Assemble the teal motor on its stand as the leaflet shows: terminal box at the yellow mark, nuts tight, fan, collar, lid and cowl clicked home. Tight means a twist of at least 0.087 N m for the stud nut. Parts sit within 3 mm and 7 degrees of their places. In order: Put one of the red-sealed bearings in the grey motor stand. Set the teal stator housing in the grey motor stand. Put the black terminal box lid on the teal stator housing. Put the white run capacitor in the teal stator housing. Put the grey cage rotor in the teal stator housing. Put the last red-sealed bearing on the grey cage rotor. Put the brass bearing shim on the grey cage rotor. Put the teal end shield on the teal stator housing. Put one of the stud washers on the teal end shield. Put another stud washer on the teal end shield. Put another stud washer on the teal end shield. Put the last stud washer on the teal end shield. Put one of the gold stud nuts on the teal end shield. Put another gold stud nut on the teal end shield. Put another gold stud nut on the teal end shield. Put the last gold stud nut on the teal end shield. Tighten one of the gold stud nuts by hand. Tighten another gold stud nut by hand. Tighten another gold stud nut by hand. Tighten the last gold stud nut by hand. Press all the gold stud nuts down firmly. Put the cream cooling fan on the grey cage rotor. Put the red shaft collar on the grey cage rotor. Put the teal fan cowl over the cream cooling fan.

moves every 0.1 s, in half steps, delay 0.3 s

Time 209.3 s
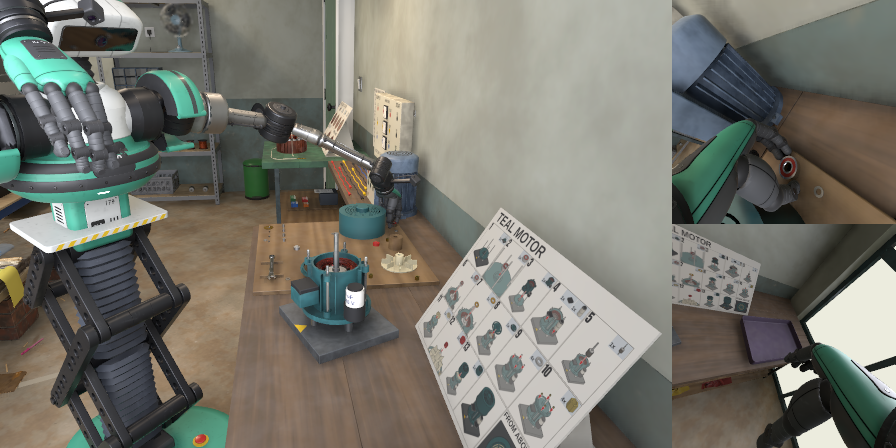C520 R419527390499600500580501440096t515488623i521606624m504606625r487607622l472604602e328518381 L546625601500600500462500408036t515479624i523428625m506427625r490460566l479460559e457544584

Lt500497500i500505500m500505500
Lt500501500i500501500m500505500
Lt500497499i500502499m500501499
Lt501488497i499506498m500504498r500500498l500500499
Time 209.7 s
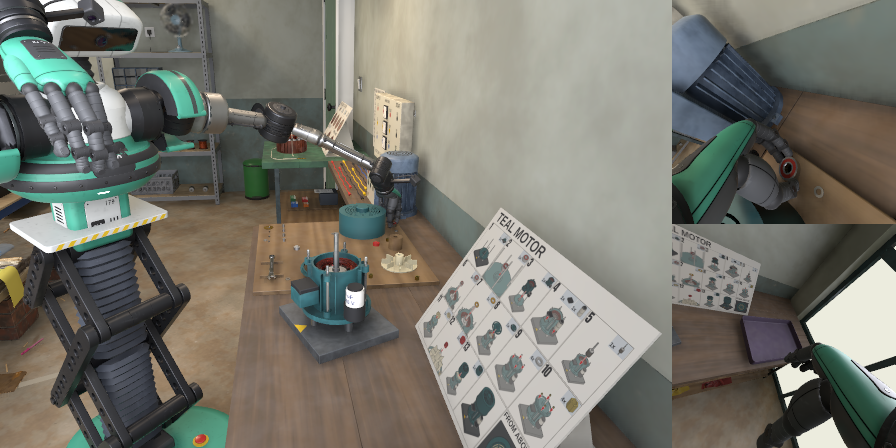C520 R419527390499600500580501440096t515488623i521606624m504606625r487607622l472604602e328518381 L546625601500600500462500408028t515476624i524433626m506433625r490460566l479460559e457544584

Lt502480495i499509497m500506497r500500497l500500497
L500494500t501485497i499507498m500506498
L500486500t501486497i499508498r500500497
L500476500t501486497m500507498r500500497l501500498
L500466500l501499498
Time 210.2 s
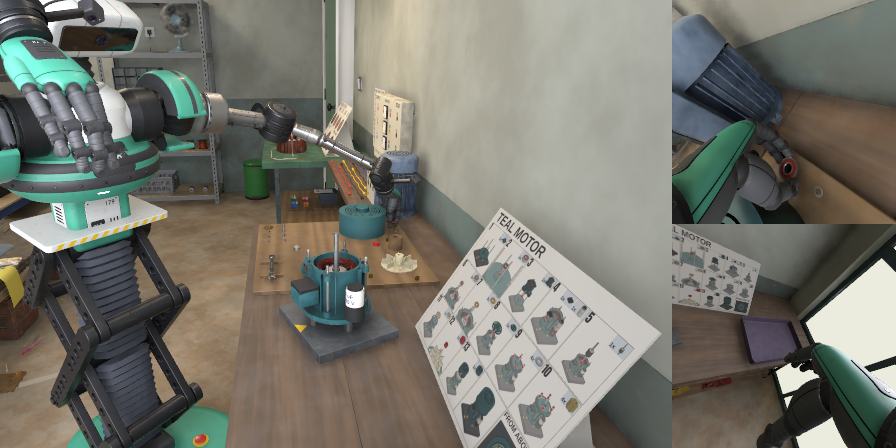C520 R419527390499600500580501440096t515488623i521606624m504606625r487607622l472604602e328518381 L546625601500600500462500408025t515475624i524434625m506435625r490460564l479460558e457544584

L500462500t501485496i499509498r500500497l500499498
L500464502t501484496l500500498
L500474500m499507497r500499497l500500498
Lt501483496l500500498
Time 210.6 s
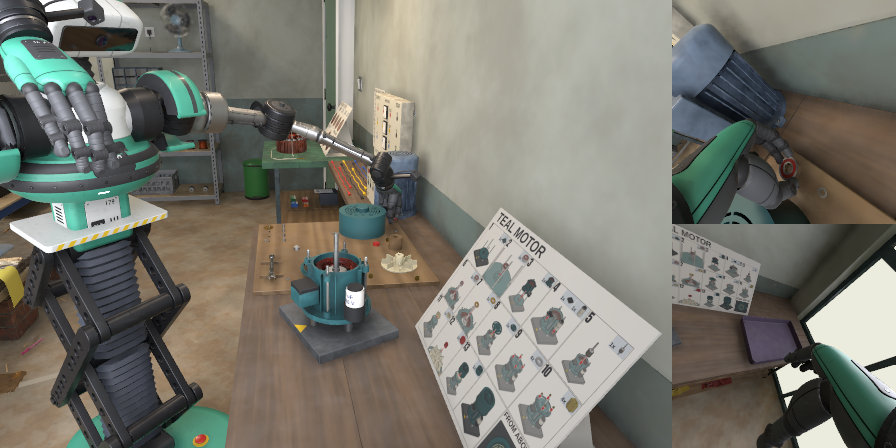C520 R419527390499600500580501440096t515488623i521606624m504606625r487607622l472604602e328518381 L546621601500600500462500408025t515474624i524434625m506435625r490460561l479460555e456542586

Li498509497r500499498l500499498
Lt502483495m500508497r499499498
Lt502482495i498510497l500499499
L498488496500502500500r499499499l500499499
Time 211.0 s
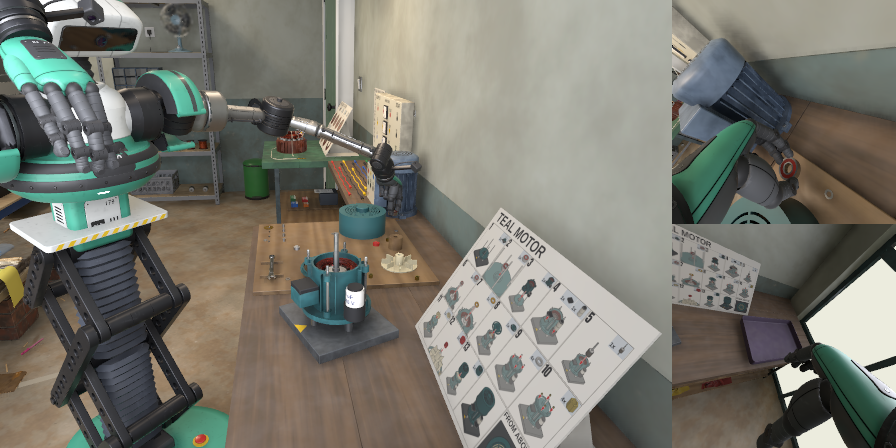C520 R419527390499600500580501440096t515488623i521606624m504606625r487607622l472604602e328518381 L546615601500600500462500408024t515474624i524435625m506435625r490459558l479460553e455540588

L495472488500504500500r500498499
L488458467500512500500t501481494
L480450441500522500500
L473452420500530500500i498511497m500509496
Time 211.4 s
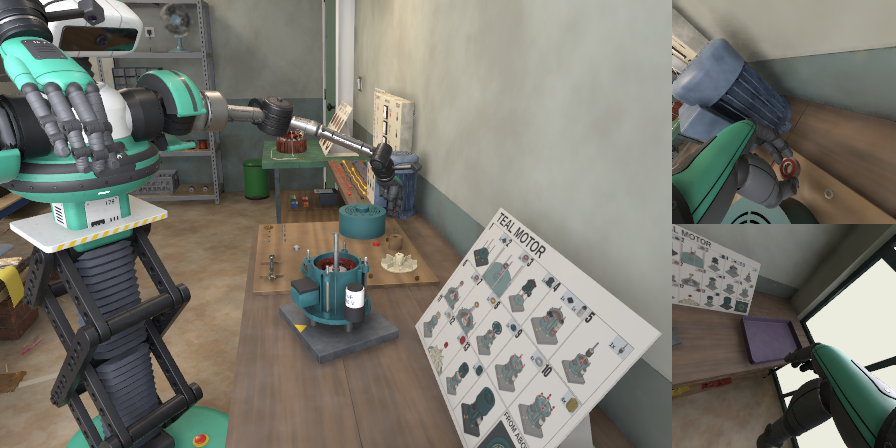C520 R420527390499600500580501440096t515488623i521606624m504606625r487607622l472604602e328518381 L546615600500600500461500408024t515474624i524435625m506435625r490458556l478458551e455540588

L468458410500534502500
L466466404500536502500
L466468402498536500500
L466470402498536502500
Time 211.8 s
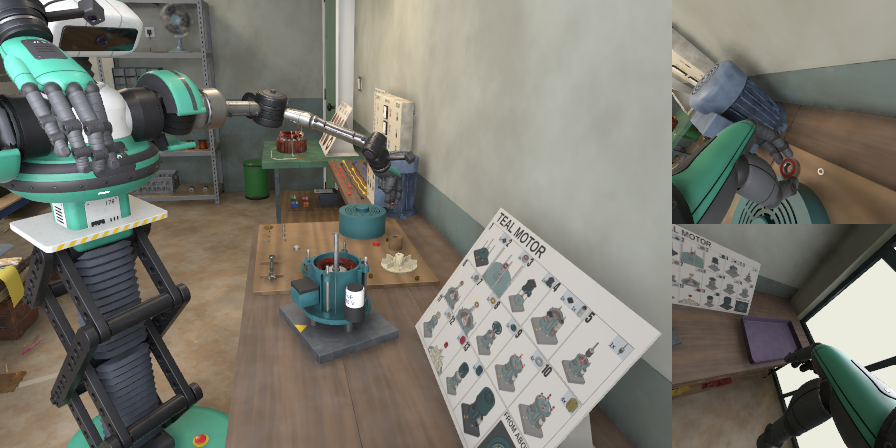C520 R419527390499600500580501440096t515488623i521606624m504606625r487607622l472604602e328518381 L542605589501600501448501415024t515474624i524435625m506435625r490457556l478458551e450534594

L468470402498536502500
L468470402498536500500
L466470402500536500500
L466470402500538502500
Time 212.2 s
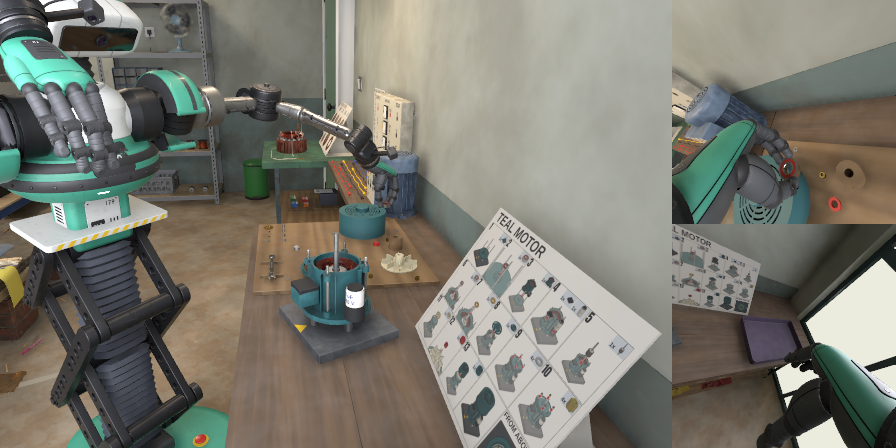C520 R419527390499600501580501440096t515488623i521606624m504606625r487607622l472604602e328518381 L535598568501600500427501432024t515474624i523435625m506435625r490457556l478458551e446531597

L468470402498538502500
L468470402498536502500
L468470402500536500500
L468470402500536500500
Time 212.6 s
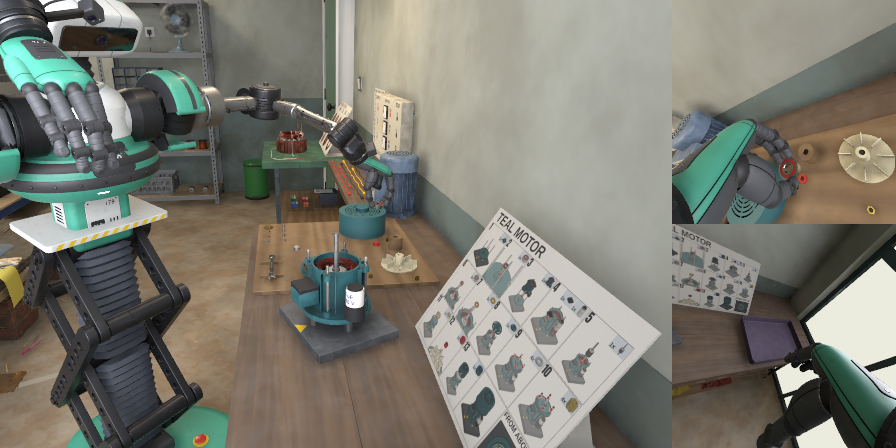C520 R419527390499600500580501440096t515488623i521606624m504606625r487607622l472604602e328518381 L528591546501600501411501454024t515474624i523435625m506435625r490457556l478458551e447531597

L466468402498536500500
L466470402498536500500t500480494m500508497e528508472
L468470404500536500500
L468468404500536500500
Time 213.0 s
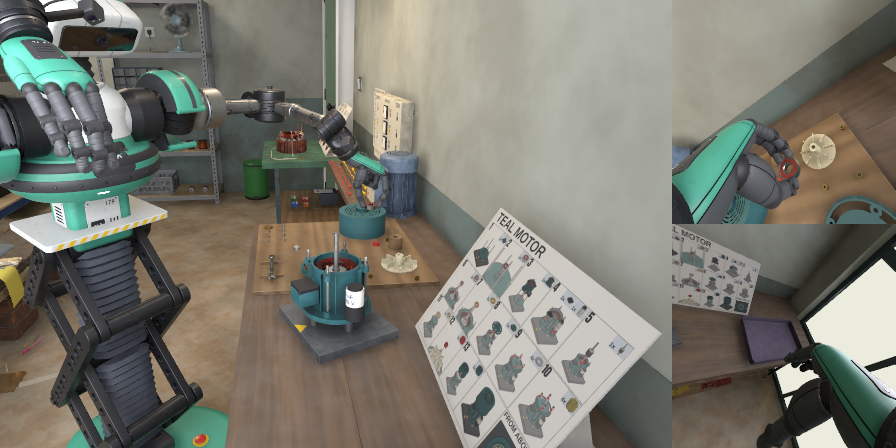C520 R419527390499600500580501440096t515488623i521606624m504606625r487607622l472604602e328518381 L521585524500600500402501480024t515474624i523435625m506435625r490457556l478458551e451533593

L468470404498536502500
L468470404498536500500
L468470404500536500500
L468470404500536500500
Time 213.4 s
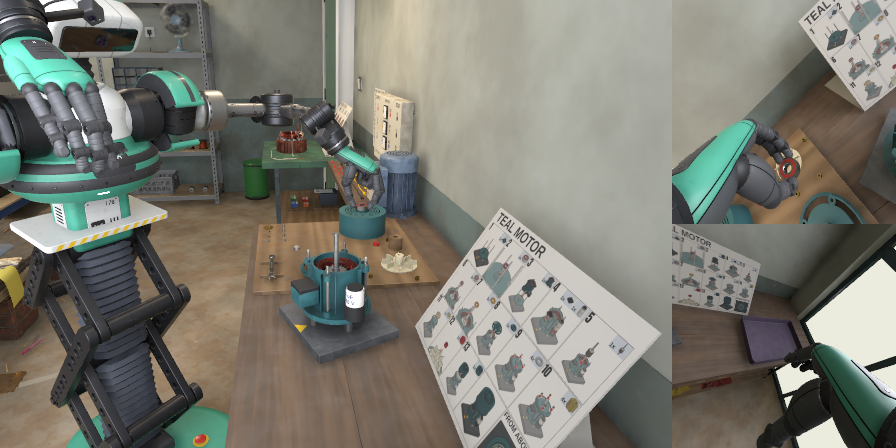C520 R419527390499600500580501440096t515488623i521606624m504606625r487607622l472604602e328518381 L514578503500600500400500508024t514474624i523435625m506435625r490457556l478458551e458535585

L468470402498536500500e528502442
L468476404498536500500e526496436
L468486406498536500500
L473502422498530500500
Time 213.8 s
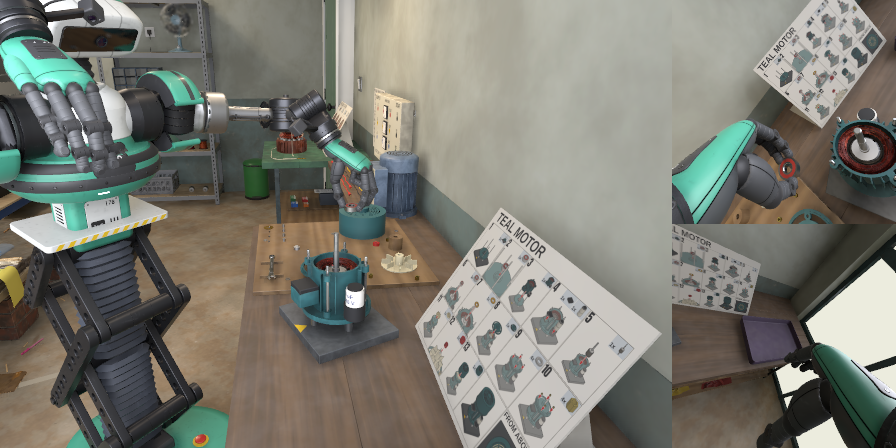C520 R419527390499600500580501440096t515488623i521606624m504606625r487607622l472604602e328518381 L507572481500600500406500535024t514474624i523435625m506435625r490457556l478458551e465538572

L483518451498518500500
L492524475500510500500
hold
L498502500498500500500
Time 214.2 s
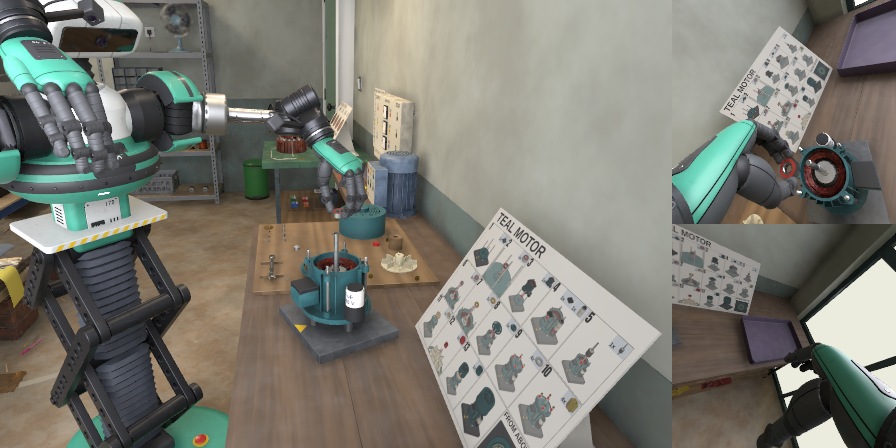C520 R419527390499600500580501440096t515488623i521606624m504606625r487607622l472604602e328518381 L501569461500600500418500558024t514474624i523435625m506435625r490457556l478458551e470538559

hold
hold
L498508500
L496516500498500500500
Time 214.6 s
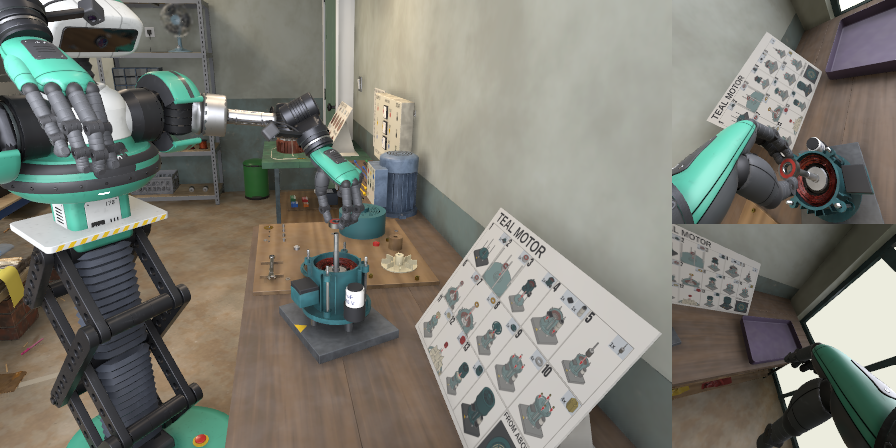C520 R419527390499600500580501440096t515488623i521606624m504606625r487607622l472604602e328518381 L499572458500600500421500561024t514474624i523435625m506435625r490457556l478458551e470540557

L498524500
L498530500
L498536500
L500542500
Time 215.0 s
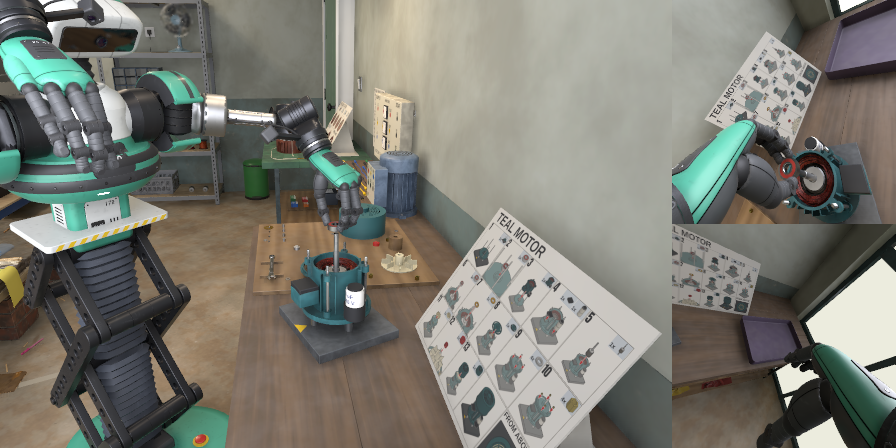C520 R419527390499600501580501440096t515488623i521606624m504606625r487607622l472604602e328518381 L499574458500600499421501561024t514474624i523435625m506435625r490457556l478458551e470540558

L500546500
L500546500
L498542500
L498540500
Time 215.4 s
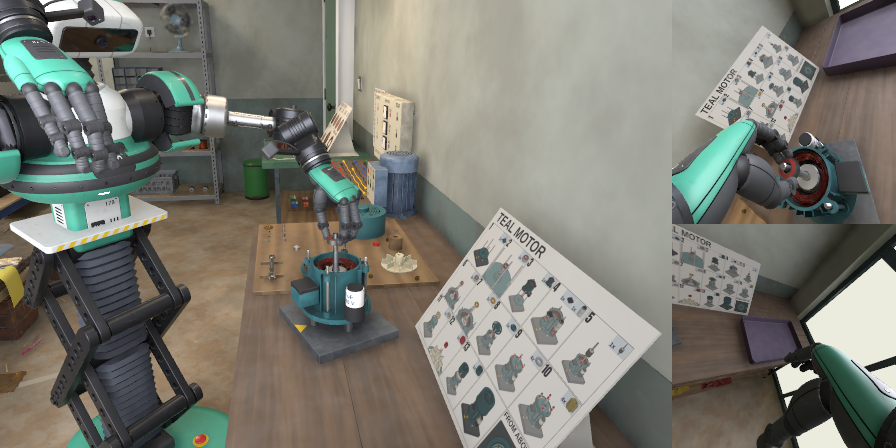C520 R419527390499600501580501440096t515488623i521606624m504606625r487607622l472604602e328518381 L499582458500600498421501561024t514474624i523435625m506435625r490457556l478458551e469543558

L498532500
L498524500t503481495
L498512500
hold
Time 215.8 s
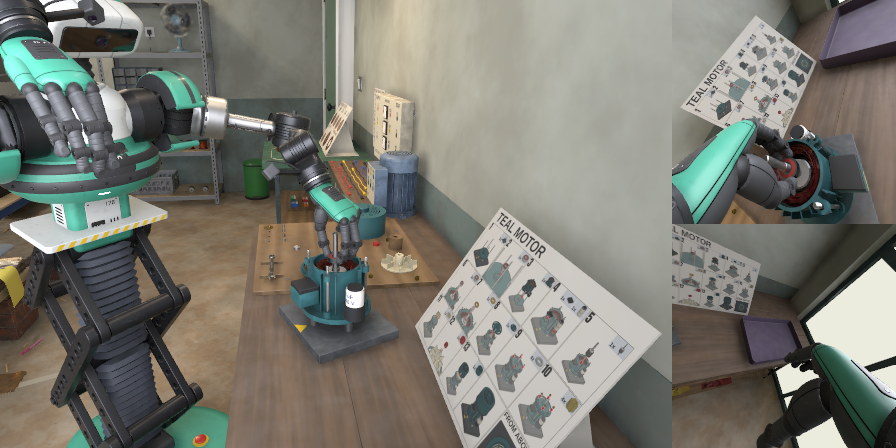C520 R420527390499600500580501440096t515488623i521606624m504606625r487607622l472604602e328518381 L499591458500600499421501561024t513473624i523435625m506435625r490457556l478458551e469547559

hold
Lt502490498i499506499m500505499
Lt499500500i500501500m500501500
Lt500501500i500499500m500499500
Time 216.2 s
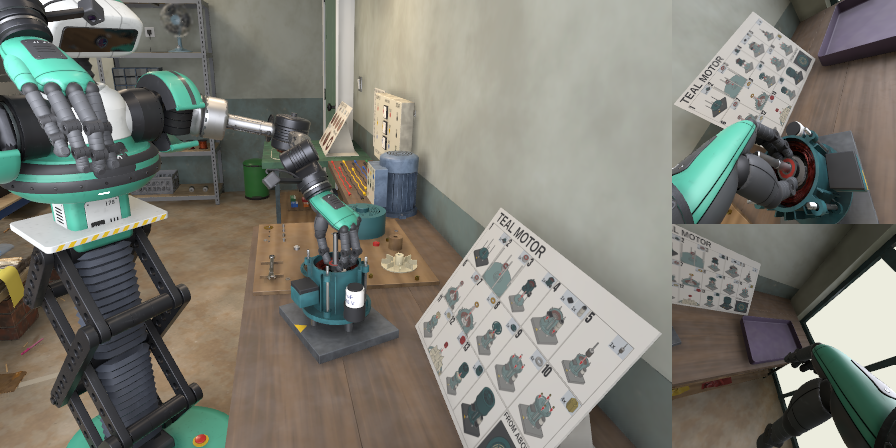C520 R419527390499600500580501440096t515488623i521606624m504606625r487607622l472604602e328518381 L499594458500600498421501561026t513475624i524434626m505434625r490457556l478458551e468548559

Lt500502500i500498500m500498500
Lt500502500i500498500m500498500
Lt500503500i500497500m500498500
Lt501505500i500496500m500497500
Lt501506500m500497499
Lt501507500i500495499
Lt501508501i500495500
L500494500t501509501
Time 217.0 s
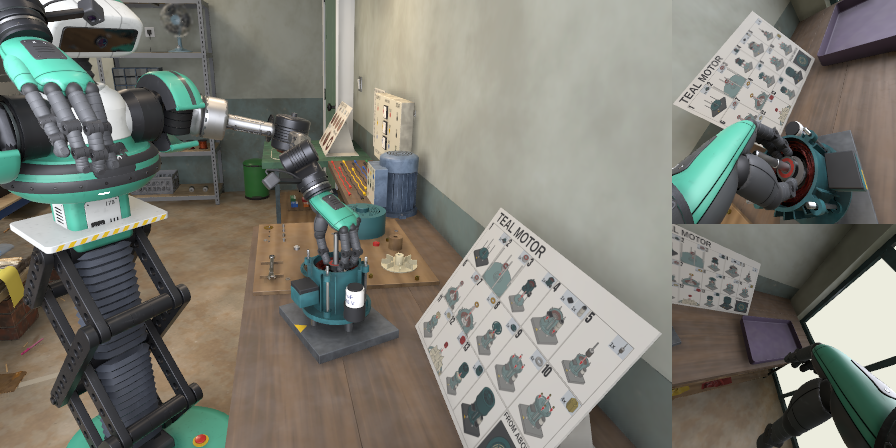C520 R419527390499600500580501440096t515488623i521606624m504606625r487607622l472604602e328518381 L499595458500600499421501561029t513475624i523432625m506431625r490457556l478458551e468548559

L500482502m500498501e502486502
L498468500t501509501i500497501m500499501
L500454500t501503500r500501501l500501501
L500452500t500497500i500501500r500501502
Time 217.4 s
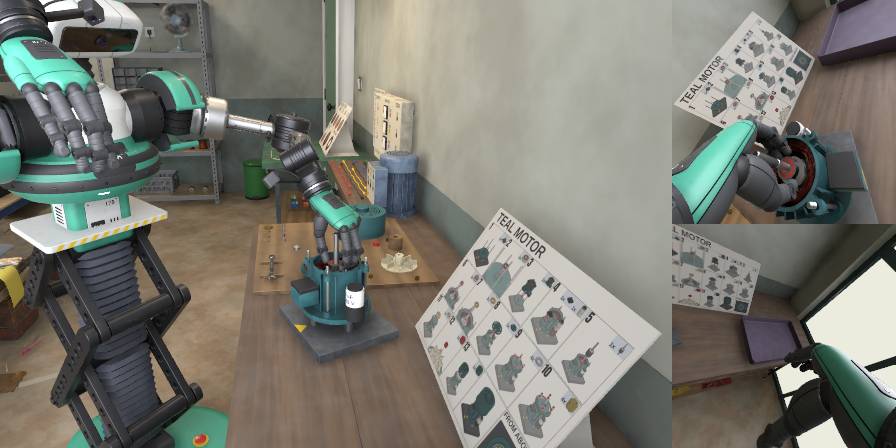C520 R419527390499600501580501440096t515488623i521606624m504606625r487607622l472604602e328518381 L499594458500600499421501561035t513478623i523428625m506429624r490457556l478458551e468548559

L500458500t501495500r500502506l501502505
L500472500m501500500r500501504l501501503
Lr500502507l501501506
Lr500501505l500501504
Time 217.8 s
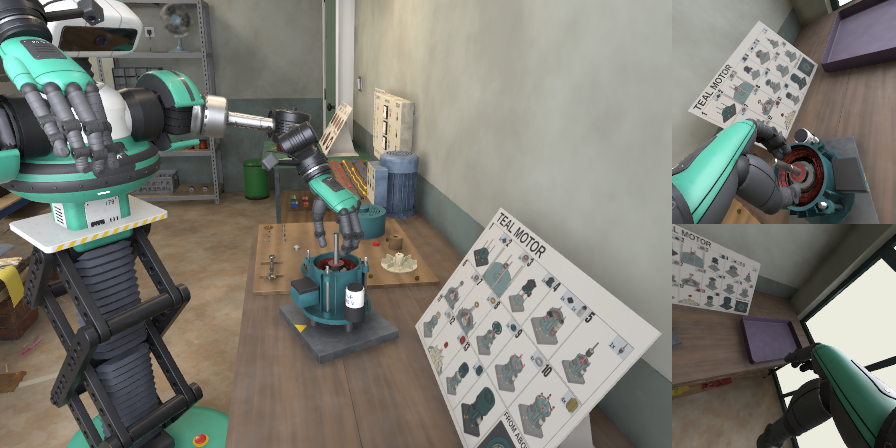C520 R419527390499600501580501440096t515488623i521606624m504606625r487607622l472604602e328518381 L499585458500600498421501561040t514482624i523427626m506428625r490458557l478459552e469544559

Ll500501504
Lr500500502l500500502
Lt500500501i500499501
Lt500507502i499490502m499508497
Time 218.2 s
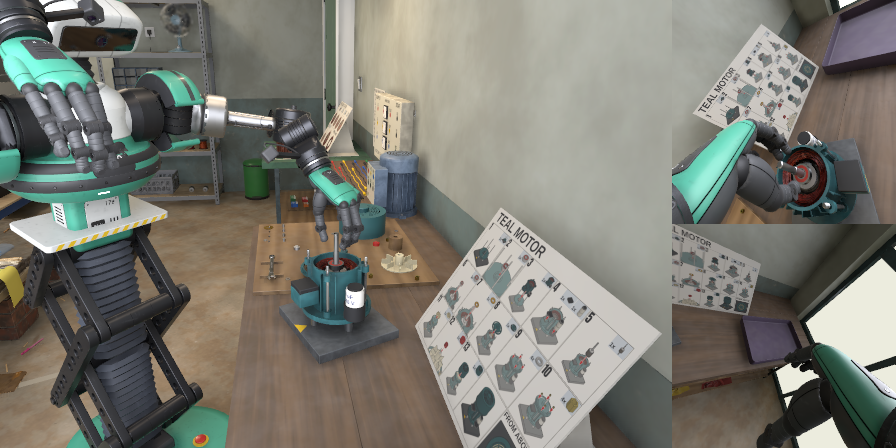C520 R419527390499600501580501440096t515488623i521606624m504606625r487607622l472604602e328518381 L499582458500600498421501561037t515479624i523427625m506428625r490460565l479461558e469543558

Lt500519502i496478501m498524477
Lt500528499i495472498m499526461
Lt500526497i494477496m502517460
Li495487497m502506472
Lm500502489
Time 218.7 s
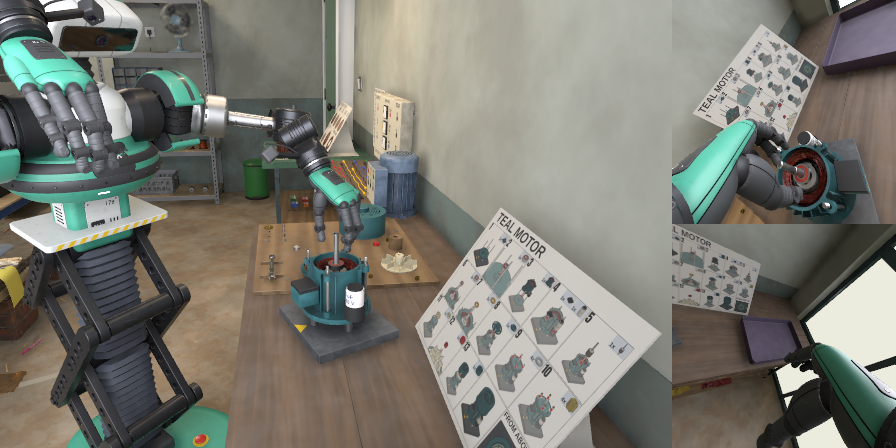C520 R419527390499600501580501440096t515488623i521606624m504606625r487607622l472604602e328518381 L499582458500600498421501561047t515491626i521412627m503445612r490460566l479461559e469543558

Lm500501494
Lm500500497
Lm500500497
Le502490502
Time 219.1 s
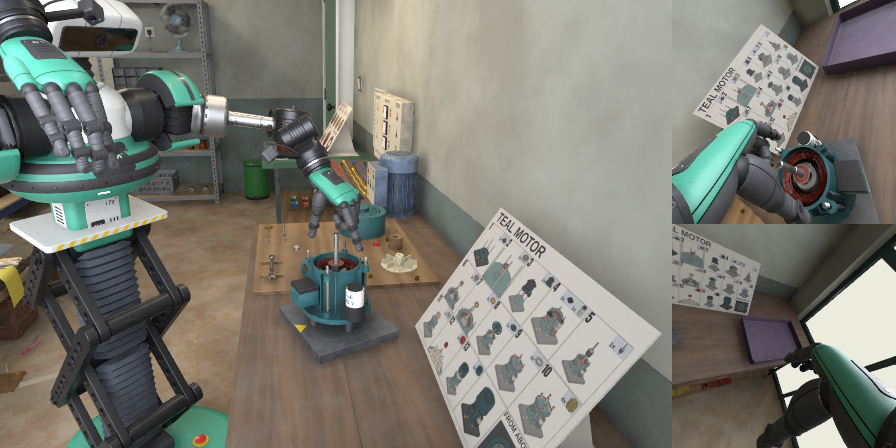C520 R419527390499600501580501440096t515488623i521606624m504606625r487607622l472604602e328518381 L499582458500600498421501561072t515512623i515394624m506456578r490460566l479461559e469543558

Le504474502
Le504466502
Le502466504
Le502464502
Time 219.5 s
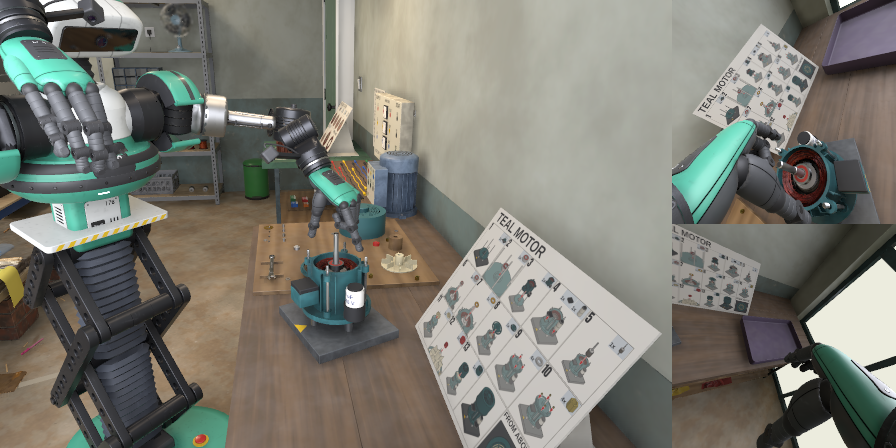C520 R419527390499600501580501440096t515488623i521606624m504606625r487607622l472604602e328518381 L499582458500600498421501561072t515512623i515394624m506456574r490460566l479461559e469542558

Le502468500
hold
L500500500
hold
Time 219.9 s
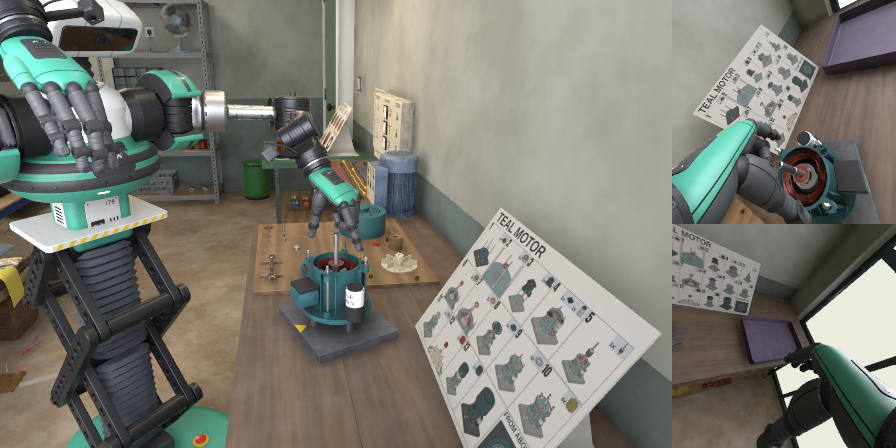C520 R419527390499600500580501440096t515488623i521606624m504606625r487607622l472604602e328517381 L499582458500600498421501561072t515512623i515394624m506457574r490460566l479461559e470535559

hold
L492484505500504500500t500499501i500506502
L479472513500508500500t500494502i500512502
L452478525500518500500t500488501i500516499
L427496537500528500500t500488501i500512497
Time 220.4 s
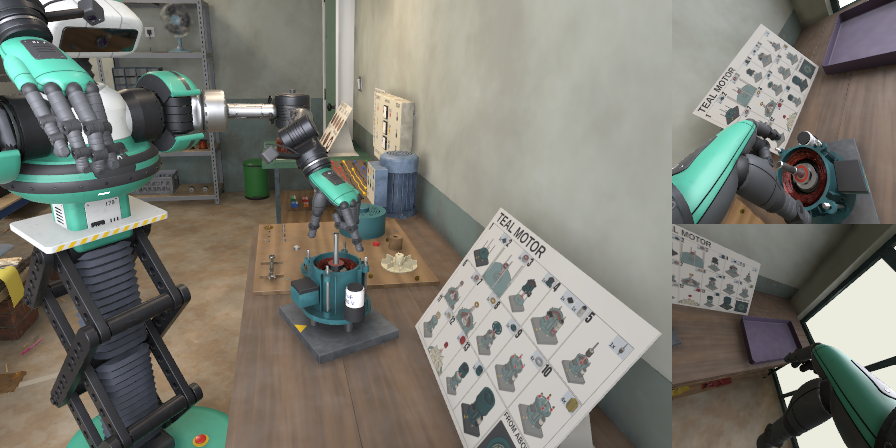C520 R419527390499600500580501440096t515488623i521606624m504606625r487607622l472604602e328518381 L499582458500600498421501561072t515512623i515394624m506457574r490460566l479461559e470533559

L417512547500534500500t500490499i500510490
L414524550500536502500t500492495i500511484e470500566
L424528557500536502500t500490489i501511486
L434528566500536502500t501488483i500503492
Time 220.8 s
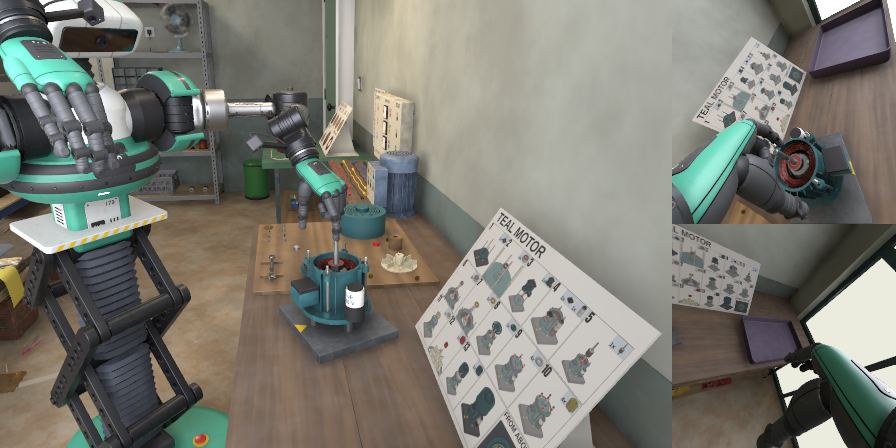C520 R419527390499600501580501440096t515488623i521606624m504606625r487607622l472604602e328518381 L489579463500600498430502571053t515501625i515411624m506457574r490460566l479461559e468532567

L445530575502536502500t501490486i501503498
L455530581502536502500t499497497i500501499
L464530586500534502500t499497502i501507498m500500498r500500499l500500499
L472528592500534502500t500497499i500501500m500499500r500500501l501500500
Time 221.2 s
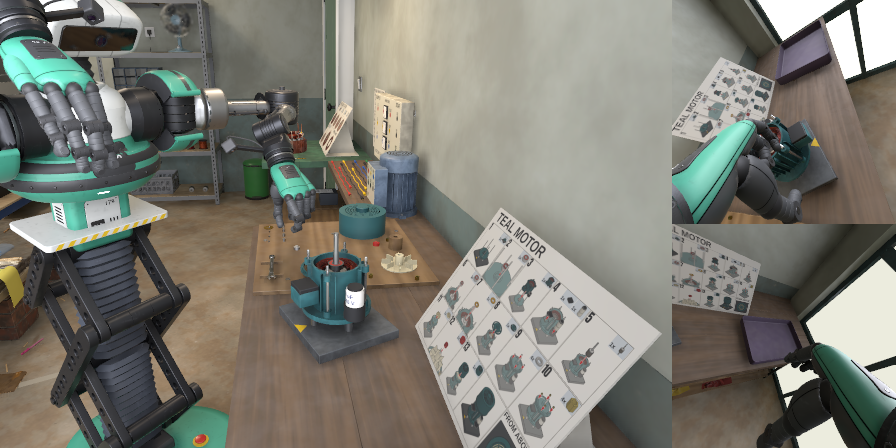C520 R419527390499600501580501440096t515488623i521606624m504606625r487607622l472604602e328518381 L473584475500600498451502587034t516489615i516423608m506457574r490460566l479461559e459533583

L476528595500536500500i500503499m500500499r500500499
L480530597500536500500t501502497i500498501m500500501r500500501l500500501e410488556
L482530597500534502500t500501499e413496544
L484528595500534502500t500500499
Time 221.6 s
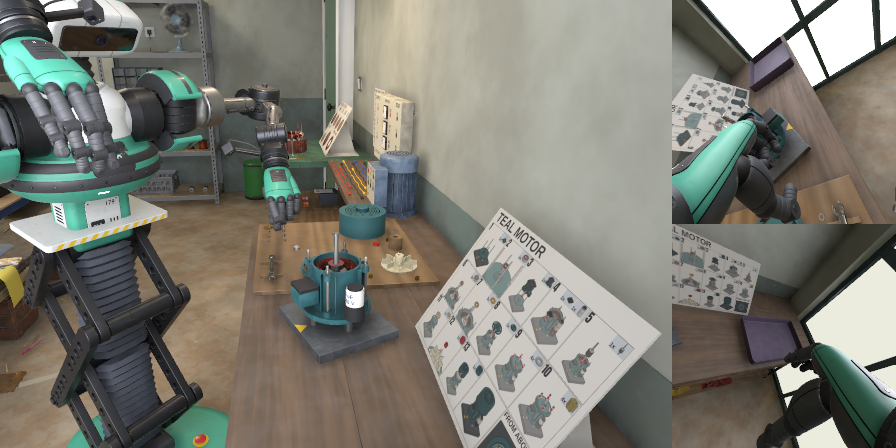C520 R419527390499600501580501440096t515488623i521606624m504606625r487607622l472604602e328518381 L465591494500600499475501597027t515483610i517427607m506456573r490460565l479461559e443531600

L482530597502536500500t500498499
L481530599502536500500
L482530597502534502500
L482530597502534502500
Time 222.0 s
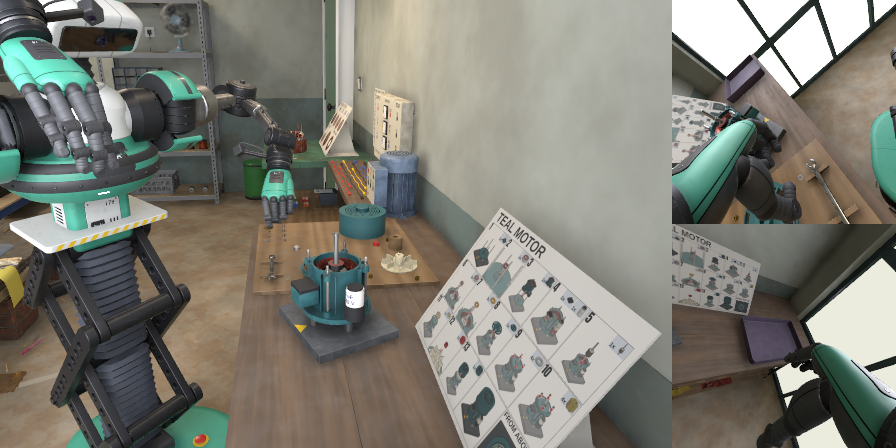C520 R419527390499600501580501440096t515488623i521606624m504606625r487607622l472604602e328518381 L460597515500600499502501600027t516483607i517425608m506456574r490460566l478461560e424529610

L481530599502536500500e451504509
L481530599500536500500
L481530599500536500500
L481532599502536500500
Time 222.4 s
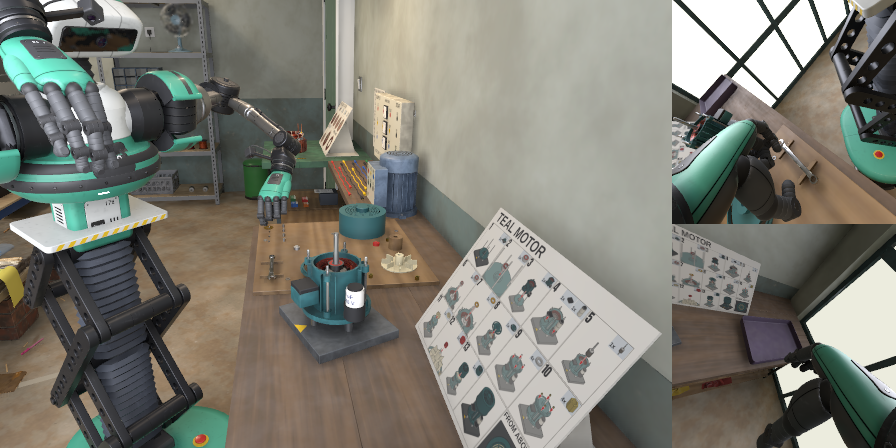C520 R419527390499600501580501440096t515488623i521606624m504606625r487607622l472604602e328518381 L456603536500600499527501596026t516481606i517425608m506456574r490460566l478461560e410528614

L481532599504536502500
L481530599504536502500
L479530601502534500500
L479530601502534500500
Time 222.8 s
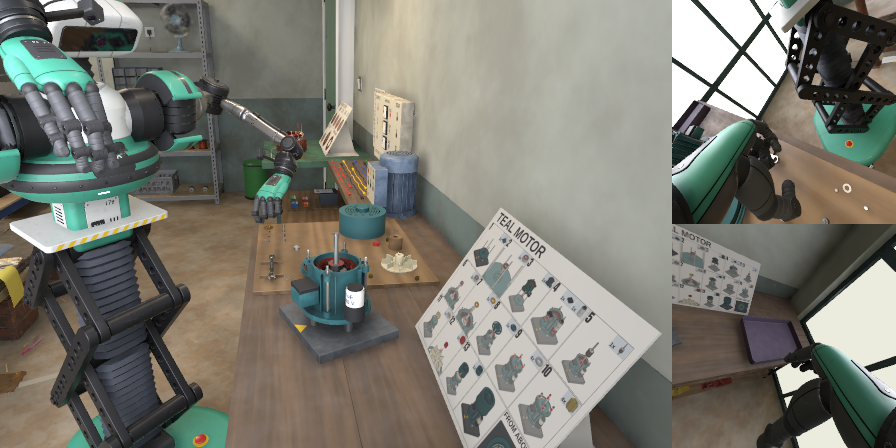C520 R419527390499600501580501440096t515488623i521606624m504606625r487607622l472604602e328518381 L452610557501600499552501585026t516481606i517425608m506456574r490460566l478461560e402528614

L482528597502534500500e498500500
L482526589502534500500e500502500
L485522573502526500500
L490516553502518502500
